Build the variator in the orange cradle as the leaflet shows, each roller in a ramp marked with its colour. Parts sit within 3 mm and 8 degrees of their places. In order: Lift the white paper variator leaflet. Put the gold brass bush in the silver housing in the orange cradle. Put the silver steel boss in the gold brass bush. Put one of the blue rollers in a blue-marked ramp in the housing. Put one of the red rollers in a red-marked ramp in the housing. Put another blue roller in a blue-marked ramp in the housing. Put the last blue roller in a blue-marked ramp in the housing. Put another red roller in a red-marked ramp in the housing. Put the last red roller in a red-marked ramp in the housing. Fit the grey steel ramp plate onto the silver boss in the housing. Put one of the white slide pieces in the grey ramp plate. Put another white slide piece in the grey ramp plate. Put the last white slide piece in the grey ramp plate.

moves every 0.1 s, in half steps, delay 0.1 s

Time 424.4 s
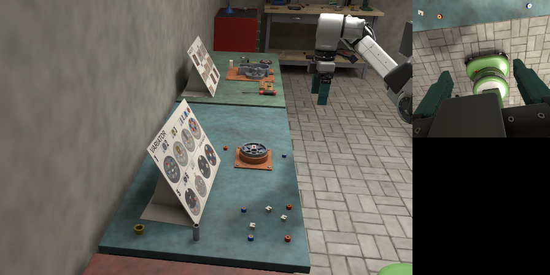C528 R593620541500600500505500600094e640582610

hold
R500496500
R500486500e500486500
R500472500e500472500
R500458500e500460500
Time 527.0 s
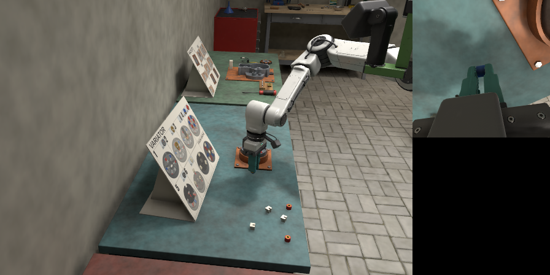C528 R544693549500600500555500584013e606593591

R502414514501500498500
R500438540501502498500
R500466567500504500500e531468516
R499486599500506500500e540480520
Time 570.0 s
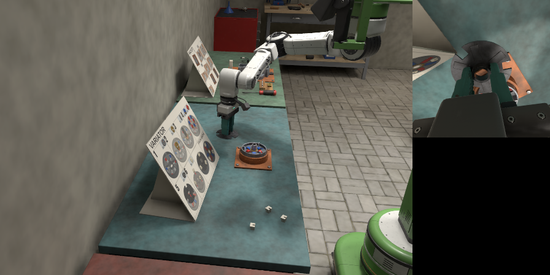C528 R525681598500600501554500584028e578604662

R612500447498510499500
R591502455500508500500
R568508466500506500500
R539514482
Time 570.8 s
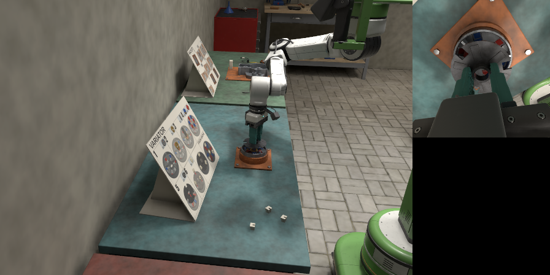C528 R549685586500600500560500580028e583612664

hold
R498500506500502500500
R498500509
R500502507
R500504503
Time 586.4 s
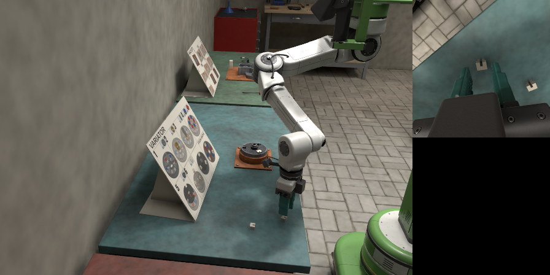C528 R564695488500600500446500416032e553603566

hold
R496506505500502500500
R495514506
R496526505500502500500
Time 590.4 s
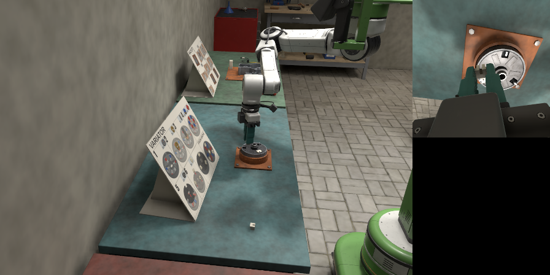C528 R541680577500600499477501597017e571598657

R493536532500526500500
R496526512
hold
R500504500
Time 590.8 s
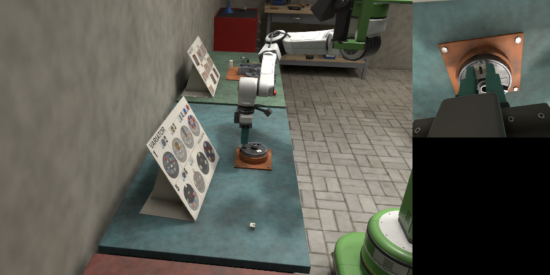C528 R539687588500600500507500600017e577603661

R501500498500500500500
hold
R500498500
R502498501500500503500
R506500499501502508500
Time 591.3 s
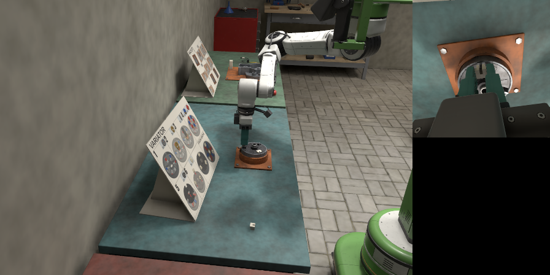C528 R539688588500600500507500600017e577604661

R507504498500502513500
R507504498500502513500
R507504498500502513500
R504504498500502513500
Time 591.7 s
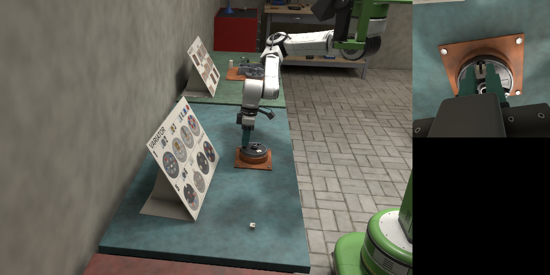C528 R540688588493600501508500600017e579606662

R503504500501500508500
hold
R502500501502500501500
R500502503
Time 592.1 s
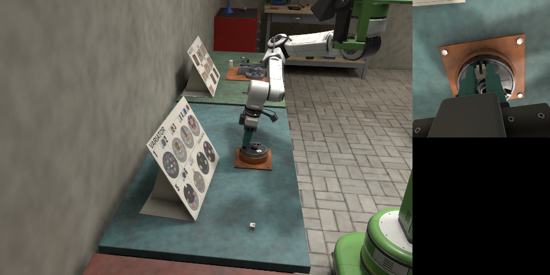C528 R540689588487599501509500600017e580607663

R500502503500502500500
hold
R499502502500504500500
R498502503500506500500
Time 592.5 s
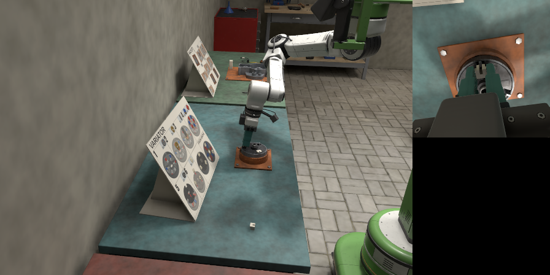C528 R540689588486599502510500600017e581608663

R498506503500508500500
R499506502500506500500
R500508500500502497500
R500508500498498489500e489490494
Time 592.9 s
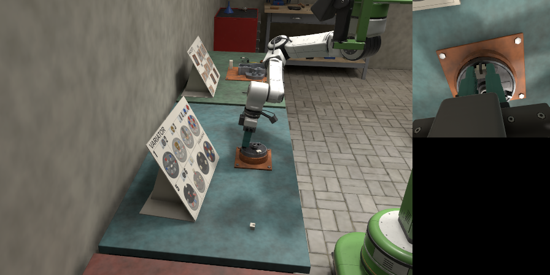C528 R540690588486599502514500599017e581609663

R500508497498494483500
R498506496497492480500
R500504497499494484500
hold
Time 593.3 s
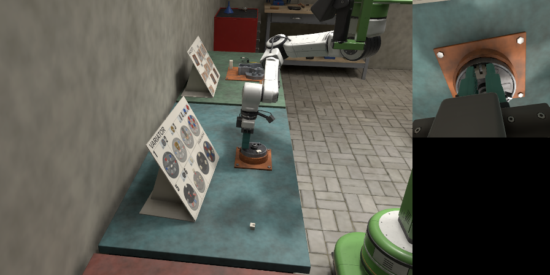C528 R540692588497600500511500599017e578607661

hold
hold
R498500499498500499510
R498500499498500499507
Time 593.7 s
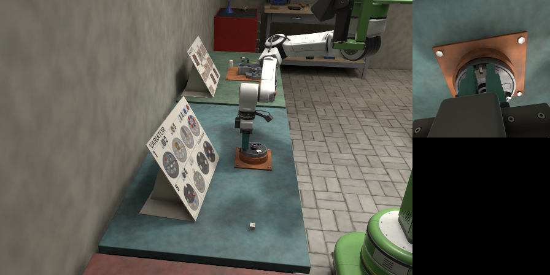C528 R540692588500600501510499600017e577607660

hold
R501498498
hold
hold
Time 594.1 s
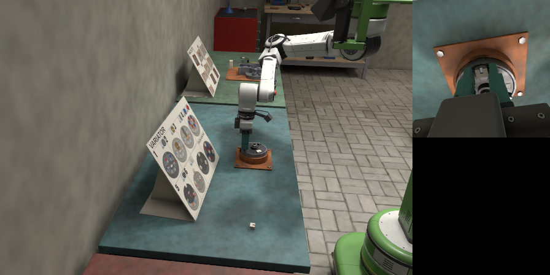C528 R540692588500600500510500600024e577607660

R502492501
R502480501
R499464494
R500450480
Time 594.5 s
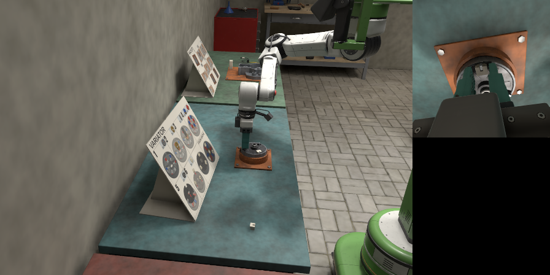C528 R540690588500600500510500600024e577606661

R499454454500502500500e469478474
R499474424e453494453
R498490399500504500508e441512429
R499498382500504500500e435520409
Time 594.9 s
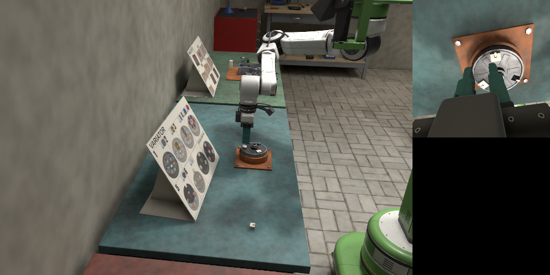C528 R539682579500600500511500599024e572602656

R497500373502504501500e435520397
R498500369500504500500e441520389
R499500372500504500500e449518387
R499498372499504502500e458512386
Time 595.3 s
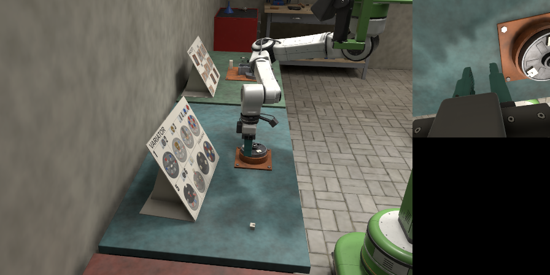C528 R539682553500600500514500599031e558606635

R497500370499504502500e466512382
R497498370500504500500e475512379
R499500372500504500500e483510375
R499502372499504502500e492506377
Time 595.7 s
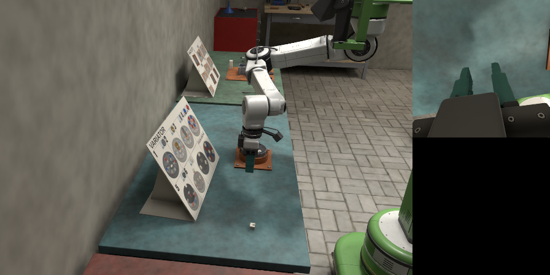C528 R538682529500600500516500599032e551609609

R499514372499504502500e502508374
R497528370499504502500e514514368
R497542378499504502500e526520372
R497552388497504500500e535524379
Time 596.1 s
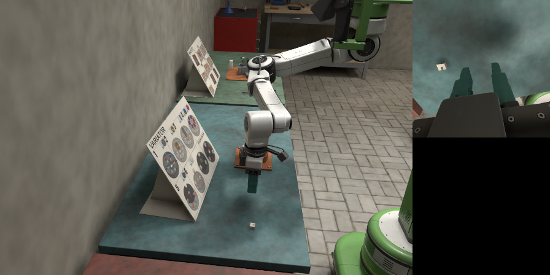C528 R538685498500600501520499598032e551611582

R497550413e536522402
R497536443499502502500
R497518470
R497506488
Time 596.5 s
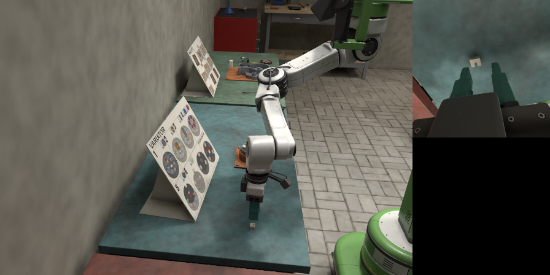C528 R538695480501600501522499598032e558615560

hold
hold
hold
hold
R498506503
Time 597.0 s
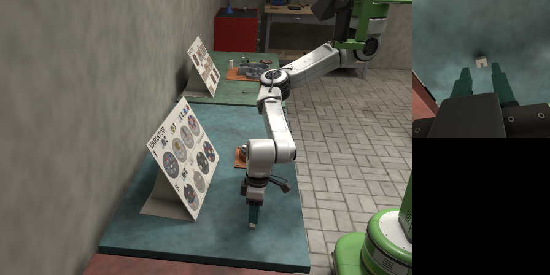C528 R537695478500600500522500597032e559616559

R495514504
R496526502
R500532500
R500528500
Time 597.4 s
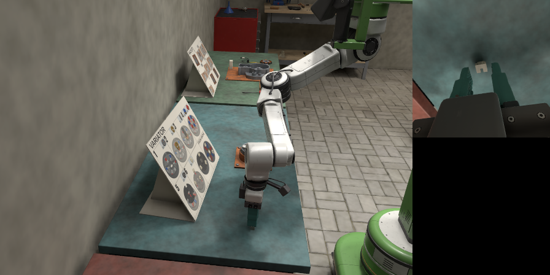C528 R537699478500600500522500597032e560617558

R500520500
hold
R500504500
hold
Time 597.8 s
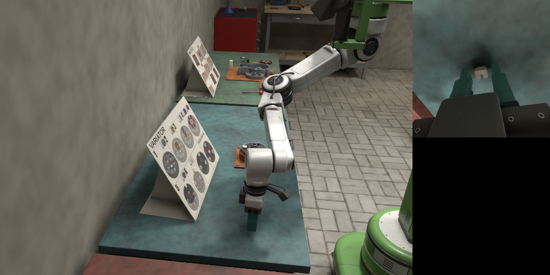C528 R537703478500600500522500597032e561620557

R500500500500500500468
hold
hold
hold
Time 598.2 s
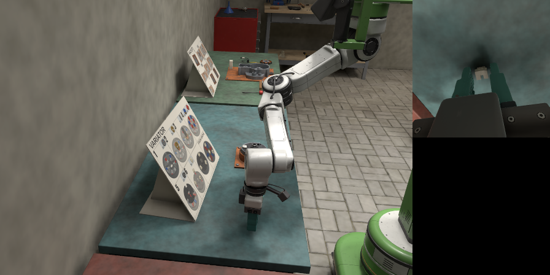C528 R537703478500600500522500597023e561620557

hold
hold
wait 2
R502484501
R502466504500498500500
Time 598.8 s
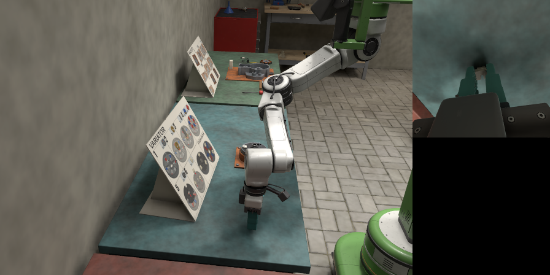C528 R537703478500600500522500597017e561620557

R503438520500494500500e471466536
R507418540500488500500e459452559
R511410573501480498500
R515418601501472498500
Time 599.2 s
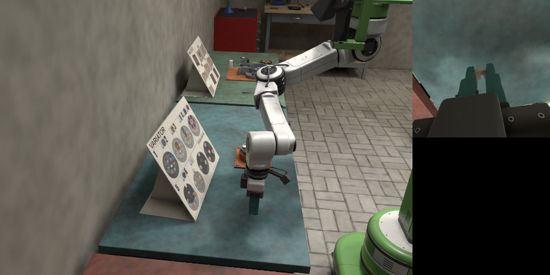C528 R538689484499600500516501599017e556614565

R517442620501466498500e467468630
R519468629501462498500e480478630
R521488633501462498500e493488630
R521498633501462498500e503488630
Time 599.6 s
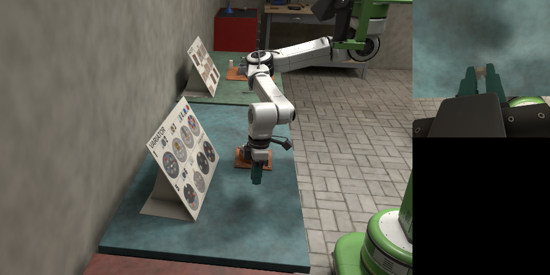C528 R541679509499600499491500600017e549607590

R521500633501462498500e513486627
R521500633501462498500e521482626
R522500631501462498500e529478624
R522500631500462500500e539474622
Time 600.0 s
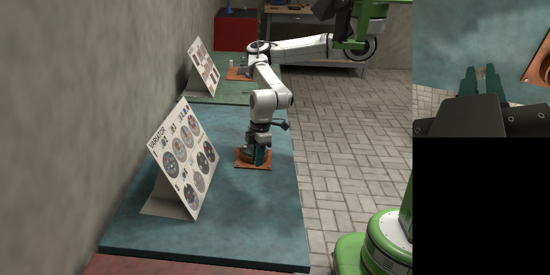C528 R545679536500600499465500594017e551604618

R520500630500462500500
R520500630501462498500
R520500630503462500500e565464611
R520500630502464501500e572458604
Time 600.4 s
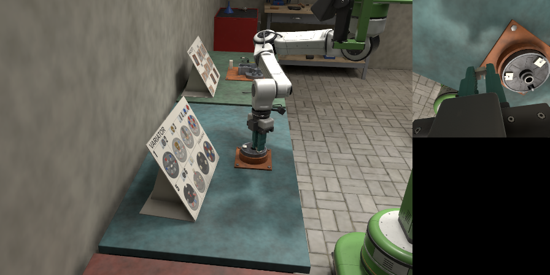C528 R550679564500600500440500580017e562599643

R519506624500466500500e578462596
R518514613501468498500e576468582
R513526587501474498500e556488552
R509538559500482500500e539506532
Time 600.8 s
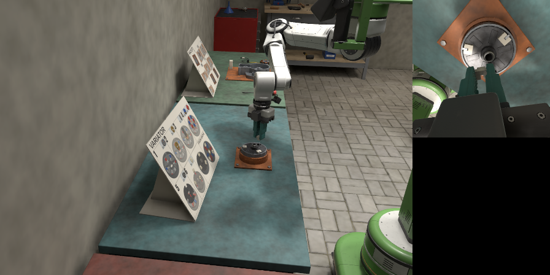C528 R554681589500600500423500564017e577591663

R504536531
R503524512500496500500
R502512501
R498504499502500501500
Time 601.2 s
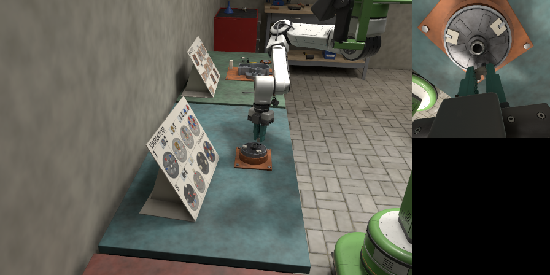C528 R555687595500600500419501558017e583593668

hold
hold
R501500498501500498500
R500502500508500493500
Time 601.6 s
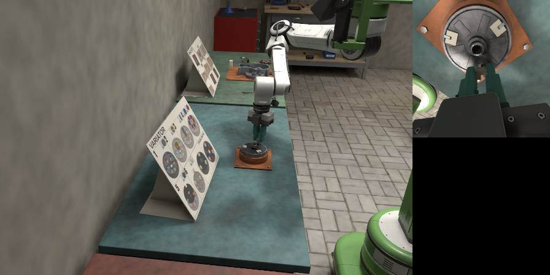C528 R554688594500600500419500559017e583594668

R499504502516500489500
R497506500516500489500
R497506500512500491500
R500504500506500495500
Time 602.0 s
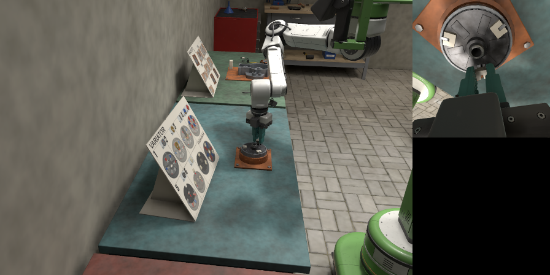C528 R554689594507599509419500559017e577593663

hold
R503502500
hold
R504502498
R504502498500502500500
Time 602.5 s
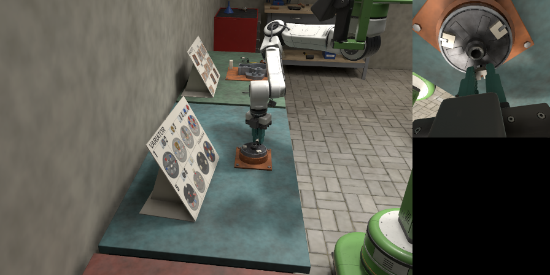C528 R554689594508599511419500558017e575593661

R504504501500506500500
R504504501500508500500
R504506501500508500500
R503506500
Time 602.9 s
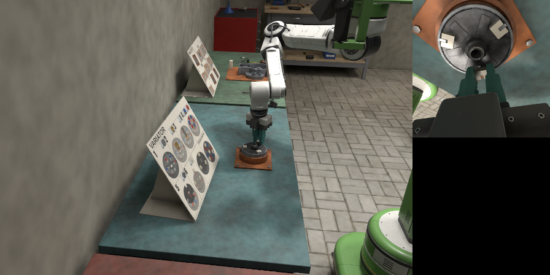C528 R555690594508599511421500562017e575594661

R502508501495500504500
R500508500488496509500
R499508502484494511500
R498506503484492511500
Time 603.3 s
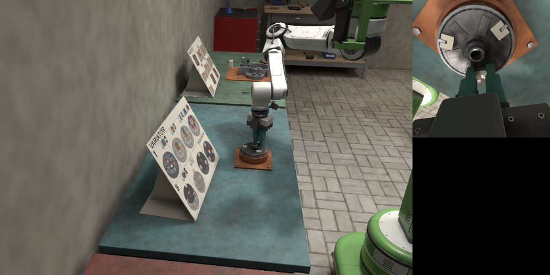C528 R555692595504600506421500561017e578596663

R499504502
hold
R500500500499500502500
hold
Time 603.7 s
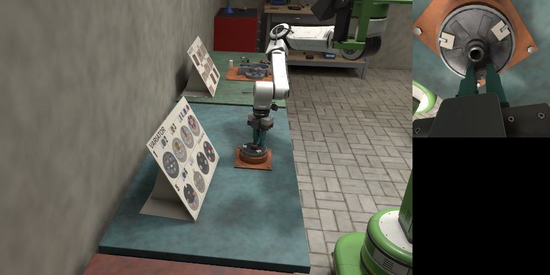C528 R555692595500600500419500559017e583597667

R500500500500500500500
R500500500500500500510
R500498500500500500507
hold
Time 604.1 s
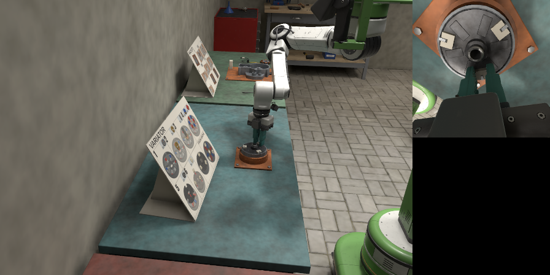C528 R555692595500600500419500559017e583598668

hold
R500500500
hold
R500494500
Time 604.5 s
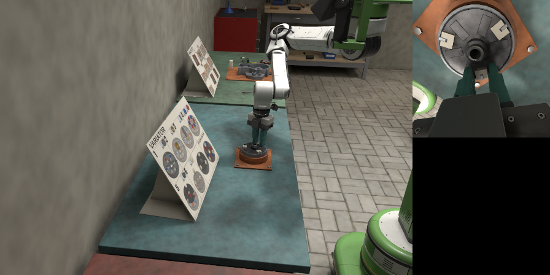C528 R555692595500600500419500559024e583598668

R500484500
R500464500e498464503
R500440500500498500500
R497420500500490500500
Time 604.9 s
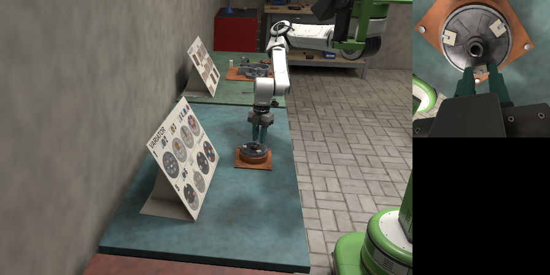C528 R554689595500600500419500559024e583594668

R493410502500476500500
R488406503500458500500
R483404502501440498500
R480406503501436498500
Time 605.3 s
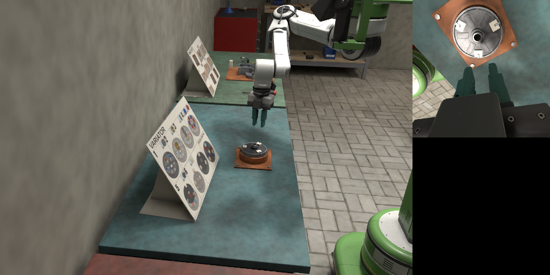C528 R553668595500600500408500539024e584578668

R482412501500444500500e514414488
R487426500500460500500e514436491
R493448500500476500500e513470500
R497470500e509496504
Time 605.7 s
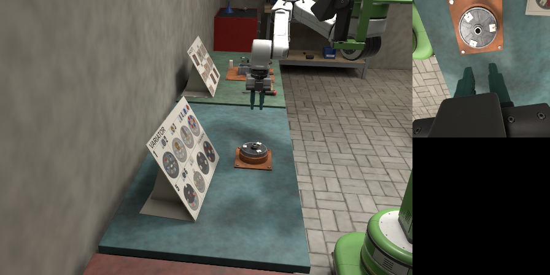C528 R549651596500600500400500504024e586560666

hold
hold
hold
hold
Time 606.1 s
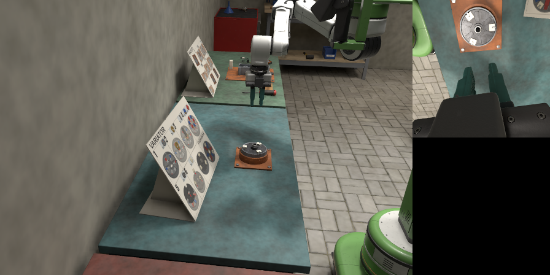C528 R549649596500600500400500502024e587560667

hold
hold
hold
hold
